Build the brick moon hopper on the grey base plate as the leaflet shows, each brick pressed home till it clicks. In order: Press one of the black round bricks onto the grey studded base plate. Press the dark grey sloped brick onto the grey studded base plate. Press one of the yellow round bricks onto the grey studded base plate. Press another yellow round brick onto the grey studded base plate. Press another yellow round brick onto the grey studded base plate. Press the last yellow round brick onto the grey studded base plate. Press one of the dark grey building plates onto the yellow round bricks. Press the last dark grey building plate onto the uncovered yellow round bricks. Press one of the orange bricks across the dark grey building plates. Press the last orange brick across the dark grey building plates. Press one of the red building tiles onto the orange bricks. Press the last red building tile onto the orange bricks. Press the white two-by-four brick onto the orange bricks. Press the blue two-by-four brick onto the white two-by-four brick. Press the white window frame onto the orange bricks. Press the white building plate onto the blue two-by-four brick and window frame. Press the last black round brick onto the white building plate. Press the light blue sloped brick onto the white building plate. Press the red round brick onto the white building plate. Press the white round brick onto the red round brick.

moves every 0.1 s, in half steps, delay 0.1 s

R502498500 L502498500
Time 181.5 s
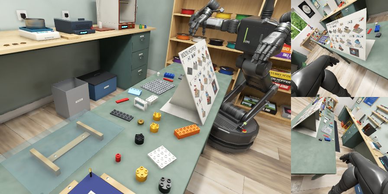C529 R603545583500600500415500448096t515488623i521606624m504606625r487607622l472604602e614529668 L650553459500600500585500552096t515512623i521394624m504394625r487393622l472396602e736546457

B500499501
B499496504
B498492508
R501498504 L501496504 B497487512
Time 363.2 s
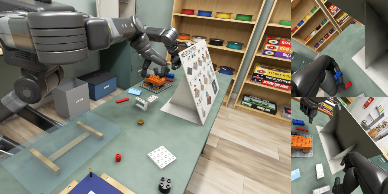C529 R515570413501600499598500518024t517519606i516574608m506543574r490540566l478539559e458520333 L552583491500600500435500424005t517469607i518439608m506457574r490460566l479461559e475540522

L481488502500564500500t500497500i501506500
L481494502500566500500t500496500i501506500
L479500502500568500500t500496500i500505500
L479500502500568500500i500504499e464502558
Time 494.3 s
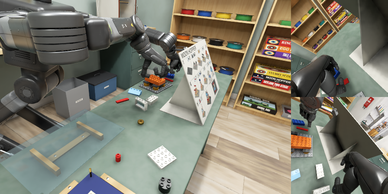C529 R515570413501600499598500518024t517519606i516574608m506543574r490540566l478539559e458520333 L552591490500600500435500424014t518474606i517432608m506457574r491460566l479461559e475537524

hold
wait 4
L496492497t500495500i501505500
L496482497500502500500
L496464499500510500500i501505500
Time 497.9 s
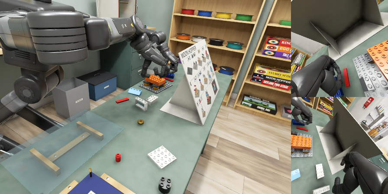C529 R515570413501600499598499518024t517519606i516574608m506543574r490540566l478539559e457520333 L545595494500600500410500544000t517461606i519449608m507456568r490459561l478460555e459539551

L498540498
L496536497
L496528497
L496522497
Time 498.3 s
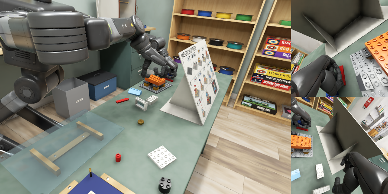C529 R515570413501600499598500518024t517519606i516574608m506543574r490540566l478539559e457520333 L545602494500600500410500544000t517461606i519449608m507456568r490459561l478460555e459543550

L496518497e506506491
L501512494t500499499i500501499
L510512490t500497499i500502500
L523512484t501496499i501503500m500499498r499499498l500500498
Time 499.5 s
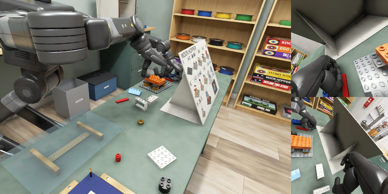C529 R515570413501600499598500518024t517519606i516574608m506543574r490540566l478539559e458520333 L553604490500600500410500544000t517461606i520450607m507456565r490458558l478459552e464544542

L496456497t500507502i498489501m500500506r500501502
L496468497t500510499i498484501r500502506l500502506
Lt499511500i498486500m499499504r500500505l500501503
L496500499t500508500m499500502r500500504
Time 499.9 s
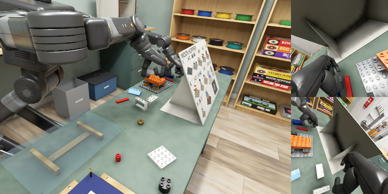C529 R515570413501600499598499518024t517519606i516574608m506543574r490540566l478539559e457520333 L553598490500600500410500544006t518468606i518437608m507456570r490460562l479461556e464542543

Lm500501504r500500502l500500502
Li500499500r500500502l500500502
Lm500500502
L495498497r500500501l500500502
L496492497
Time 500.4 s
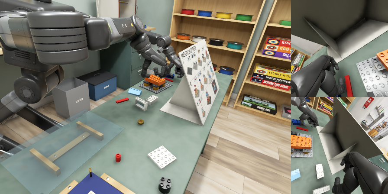C529 R515570413501600499598500518024t517519606i516574608m506543574r490540566l478539559e457520333 L553598490500600500410500544014t518474607i517432607m506456574r490459565l478461558e464542543

L496484497500498500500
L496466497500490500500
L496452497500480500500e507476497
L496454497500464500500
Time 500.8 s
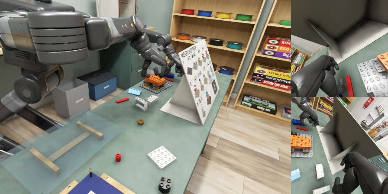C529 R515570413501600499598500518024t517519606i516574608m506543574r490540566l478539559e457520333 L553595490500600500409500541015t518474607i517432608m506456574r490459566l478461560e464540543

L495468497502450500500
L495484497502440500500
L495494495502436500500
L495500497500432500500
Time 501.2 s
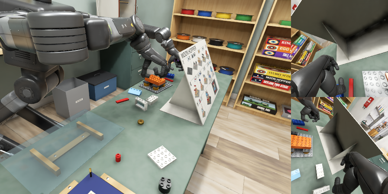C529 R515570413501600499598499518024t517519606i516574608m506543574r490540566l478539559e458520333 L553587490500600500401500511015t518474607i517432608m506456574r490459566l478461560e466535543

L495502497500432500500e524498460
L494502499500432500500
L496500497500432500500
L496500497500434500500
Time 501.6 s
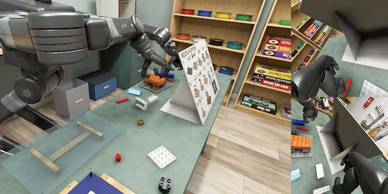C529 R515570413501600499598500518024t517519606i516574608m506543574r490540566l478539559e458520333 L552587490500600500406500465015t518474607i517432608m506456574r490459566l478461560e470534536

L495500497502440500500
L495502497502452500500
L496506497502466500500
L496514499500482500500
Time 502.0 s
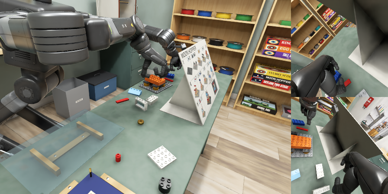C529 R515570413501600499598500518024t517519606i516574608m506543574r490540566l478539559e458520333 L552587490500600500428500430015t518474607i517432608m506456574r490459566l478461560e474535526

L496520499e502508488
L496520499
L498512498
hold
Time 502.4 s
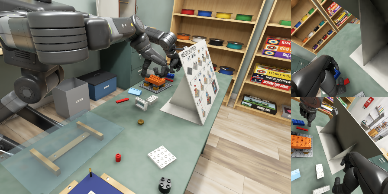C529 R515570413501600499598499518024t517519606i516574608m506543574r490540566l478539559e458520333 L552590490500600500434500425015t518474607i517432608m506456574r490459566l478461560e475536524

L496502497
hold
hold
hold
hold
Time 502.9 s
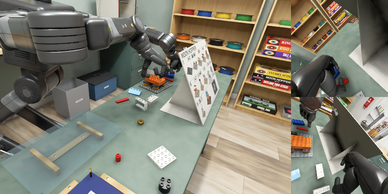C529 R515570413501600499598500518024t517519606i516574608m506543574r490540566l478539559e458520333 L552591490500600500434500425015t518474607i517432608m506456574r490459566l478461560e475537524

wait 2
L498492500t500495500i501505500
L496482499
L494464499500508500500i500505500
L492452498500520500500t500498500i500505500
L489454502500538500500i500505500
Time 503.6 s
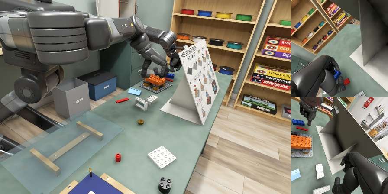C529 R515570413501600499598500518024t517519606i516574608m506543574r490540566l478539559e458520333 L552588490500600500433500426008t518470607i518437608m506456574r490459566l478461560e475535525

L487468504500552500500t500498500i501505500
L485484505500562500500t500497500i501505500e472494562
L485496503500566500500t500496500i501505500e470498559
L485500505500568500500t500496500i500505500e469504555
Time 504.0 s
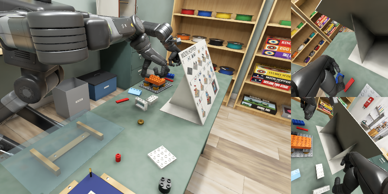C529 R515570413501600499598500518024t517519606i516574608m506543574r490540566l478539559e458520333 L550581491500600500413500451003t518467607i519443608m506456574r490459566l478461560e470532535

L485500505500568500500i500505500e468508551
L483500505498566500500t500497500e469508545
L483500505498566500500t500497500
L485500505500566500500t500496499
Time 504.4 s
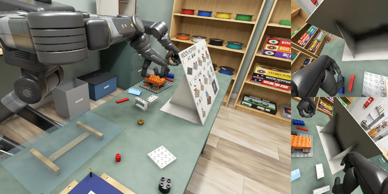C529 R515570413501600499598499518024t517519606i516574608m506543574r490540566l478539559e458520333 L547581493500600500400500496000t518463607i519448608m506456574r490459566l478461560e464532546

L487502504500562500500t500495499
L489514502500548500500t500499499i500502499
L490528500500532498500t500498498i501503498m500500498r500500499l501500498
L492548500500518500500m500500497r500500497l501500497
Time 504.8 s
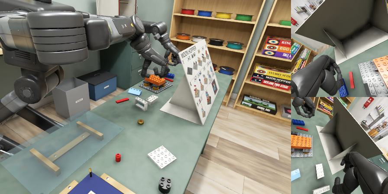C529 R515570413501600499598499518024t517519606i516574608m506543574r490540566l478539559e458520333 L545581494500600500407500537000t518460607i519448608m506456574r490459566l478461560e460534551

L494560499m500500497
L496550497m500500497r500500497l500500498
L496532497m500500497l500499498
L496512497r499499498
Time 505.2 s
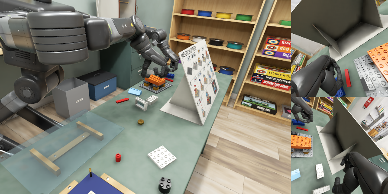C529 R515570413501600499598500518024t517519606i516574608m506543574r490540566l478539559e458520333 L545592494500600500410500544000t518460606i520449608m506456571r491459563l479461557e459538551

hold
hold
hold
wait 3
L498514500
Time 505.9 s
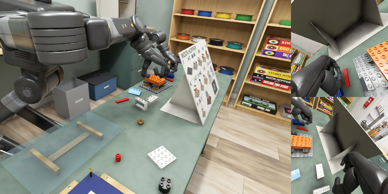C529 R515570413501600499598500518024t517519606i516574608m506543574r490540566l478539559e458520333 L545593494500600500410500544000t518460606i520449608m506456568r490459561l479460555e459539551

L498530500e504510493
L496542499
L496540497
L496538497i500502499
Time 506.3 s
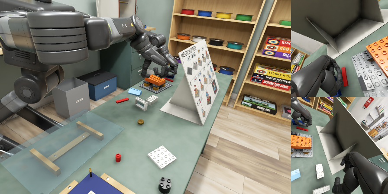C529 R515570413501600499598499518024t517519606i516574608m506543574r490540566l478539559e457520333 L545599494500600500410500544000t518460606i520449608m506456568r490459561l479460555e459540550

L496530497
L496522497
L496516497
L501512494t500499499
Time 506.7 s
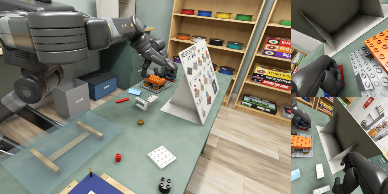C529 R515570413501600499598499518024t517519606i516574608m506543574r490540566l478539559e457520333 L545604494500600499410500544000t517461606i520450607m506456568r490459561l479460555e459543550

L510512492t500497499
L523512484i500502499m500500498r500500498l500500498
L534510480t500495499
L530510481m500500497r500499498l500499498
